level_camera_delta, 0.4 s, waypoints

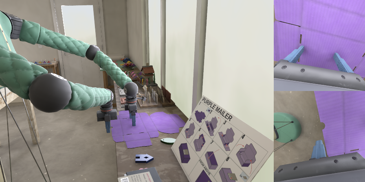R -186 546 1029, 0 100 0, 98 0 18, 0. L -48 545 1150, 0 100 0, 18 0 -98, 100. Base. Camera 560, -1 29 96, 100 4 0

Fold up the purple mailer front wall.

R517503503500500500500 L499516500503500501501 B500500500
